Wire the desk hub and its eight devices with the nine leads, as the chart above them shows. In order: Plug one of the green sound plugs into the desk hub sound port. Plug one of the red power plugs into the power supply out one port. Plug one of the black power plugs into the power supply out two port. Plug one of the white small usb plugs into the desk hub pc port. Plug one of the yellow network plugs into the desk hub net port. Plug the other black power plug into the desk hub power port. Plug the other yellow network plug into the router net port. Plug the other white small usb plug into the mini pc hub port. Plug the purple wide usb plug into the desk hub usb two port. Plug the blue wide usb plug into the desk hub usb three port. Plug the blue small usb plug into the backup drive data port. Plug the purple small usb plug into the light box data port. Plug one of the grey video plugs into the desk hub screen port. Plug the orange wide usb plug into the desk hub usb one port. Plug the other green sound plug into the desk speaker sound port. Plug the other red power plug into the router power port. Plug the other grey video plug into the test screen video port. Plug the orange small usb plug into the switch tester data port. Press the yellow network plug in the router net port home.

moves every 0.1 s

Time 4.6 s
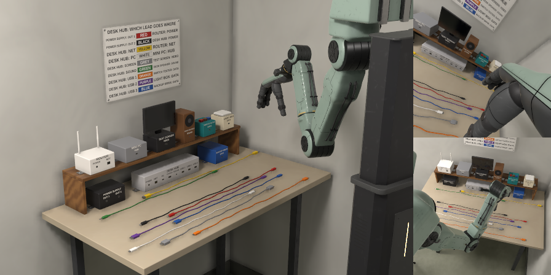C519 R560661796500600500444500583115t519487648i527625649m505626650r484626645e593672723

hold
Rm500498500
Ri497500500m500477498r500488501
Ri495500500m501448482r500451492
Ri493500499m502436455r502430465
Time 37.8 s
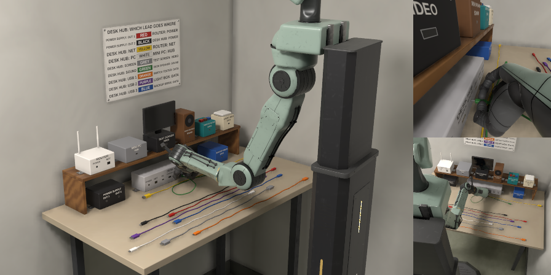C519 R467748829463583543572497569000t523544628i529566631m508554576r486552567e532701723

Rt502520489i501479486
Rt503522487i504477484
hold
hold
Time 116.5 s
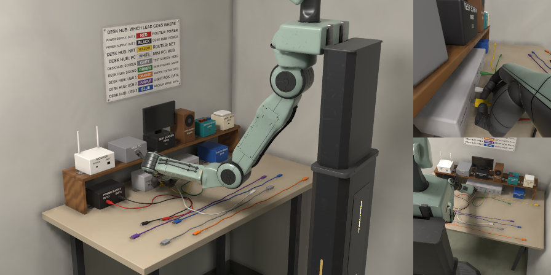C519 R447746807468583547577493564001t520541629i524569632m508554576r486551567e520697718

R496499502
hold
hold
R496500502
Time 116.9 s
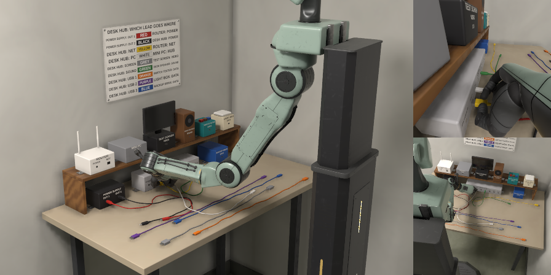C519 R446746807469583547578493563001t520541629i524569632m508554576r486551567e519697719

R495500503500501501500
R495500503
R495499503500501500500
R494499503500501500500
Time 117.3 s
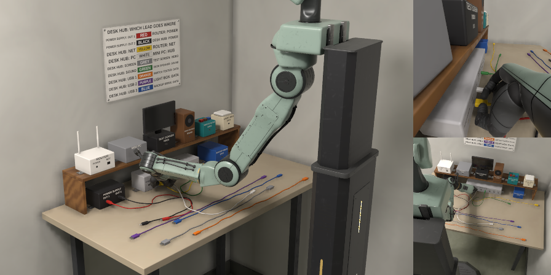C519 R446746807470583547579494561001t519541629i524569632m508554576r486551567e517696720

R493500504500501500500
R493500504
R493499504500501500500
R493499505t506521489
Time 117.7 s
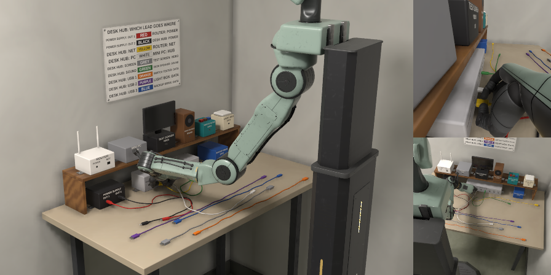C519 R445746808471583548580494559001t518542628i524570632m508554576r486551567e515694721

R492499505
R492500505
R492500505
hold
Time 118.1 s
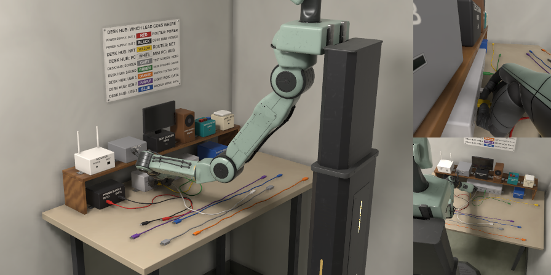C519 R444746809471583548580494559001t517542628i524570632m508554576r486551567e513693722

R495500503
hold
hold
R497500501t504511495i502488493
R498500500t501500500i500499500
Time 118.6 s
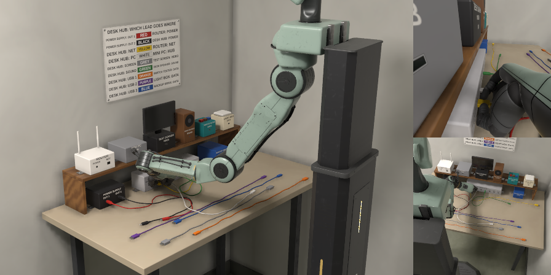C519 R444746809471583548580494559001t517542628i524570632m508554576r486551567e513693721

R499500499501500500500t500499500i500501500
R499499499
R503494497500500500500t500498500i500501500
R507487494i500501500
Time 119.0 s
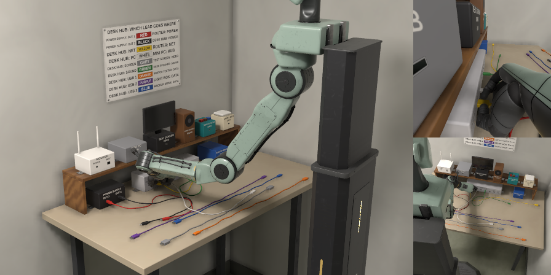C519 R444745808471582549580494559003t517541628i524571632m508554576r486551567e514694721

R509485492t501495500i499506499m500499503r500499503
R508487493t503496501i499505499m500498508r500499506
R505493497t504498501i500503499m500498509r500499507
Rm500499508r501499507
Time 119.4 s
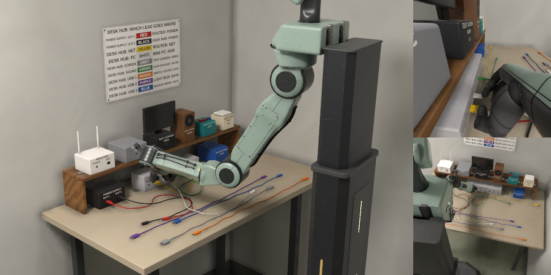C519 R447740806471582548580494559008t520536629i523576631m508552583r486550573e518697718

R500500500t502501500m500500505r501499506
Rm500501504
R502498498r500499503
R508494490500498500500
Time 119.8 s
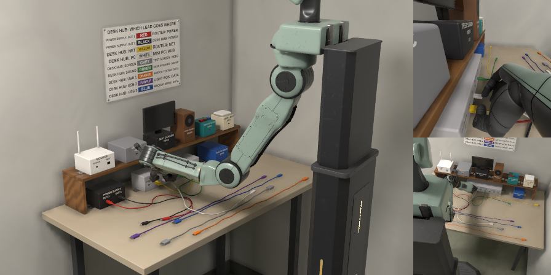C519 R447740806471582548580494559008t522537629i524576631m508552589r487549579e519697718

R513491481500496500500
R512493473500490500500
R507497469500485500500
R503500470500483500500
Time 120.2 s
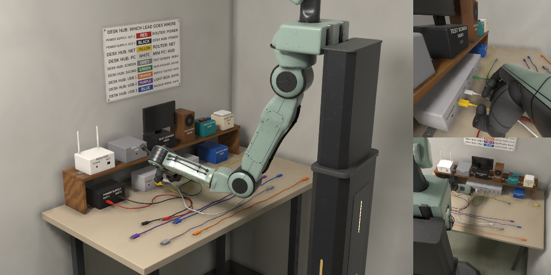C519 R452736794464583544571494570008t522537629i524576631m508553589r487548580e531703710

R500502472500483500500
R498503473500483500500
R498503474500483500500
R498503474500482500500
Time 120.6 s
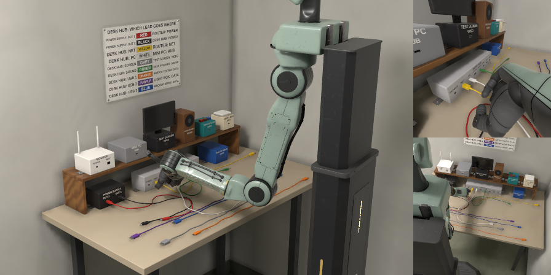C519 R451737782455583533550494586008t522537629i524576631m508553589r487548580e544708704

R499503474500482500500
R499503474500483500500
R499503474500483501500
R498504473500483501500
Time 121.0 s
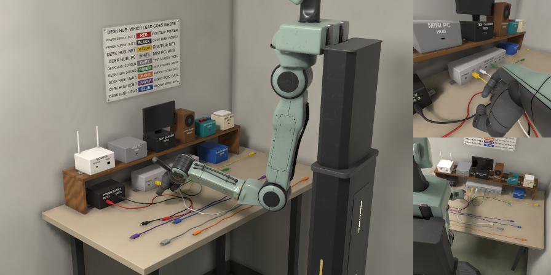C519 R450738771449583522529493596008t522537629i524576631m508553589r487548580e555710699

R498504473500483500500
R498504474500482500500
R498504475499482501500
R498505474499483501500
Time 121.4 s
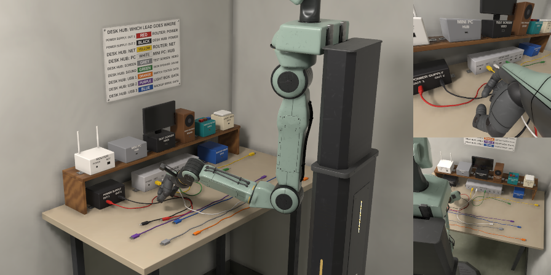C519 R449740757444583505499493600008t522537629i524576631m508553589r487548580e565710695

R499505474500483500500
R498505474500482500500
R498505474500482500500
R498505474499483500500
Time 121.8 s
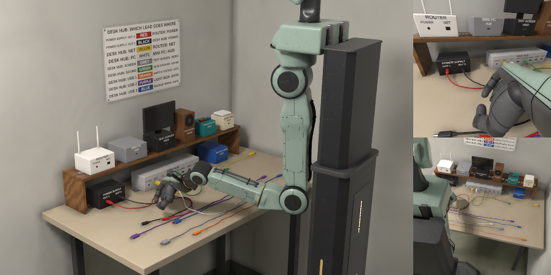C519 R448743744445583491473493596008t522537629i524576631m508553589r487548580e572710693

R498505475499483501500
R498504479499486501500
R499503484500489500500
R499502492500494500500
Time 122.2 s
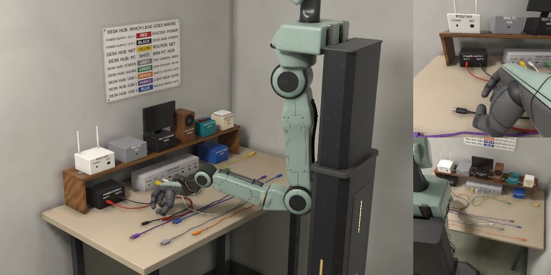C519 R448744734448583479453492588008t522537629i524576631m508553589r487548580e575709691

R500501498
R500500500
hold
R499501499
R493504495
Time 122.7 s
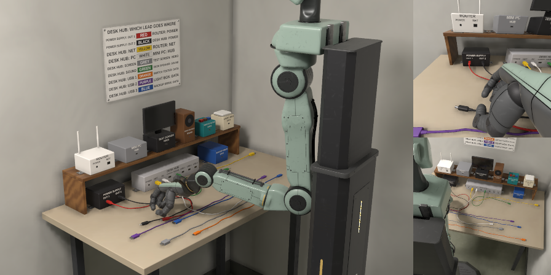C519 R447745734448583478452493587008t522537629i524576631m508553589r487548580e575709691

R487507490500501500500
R484510487
R484512487499501500500
R488513491499501500500
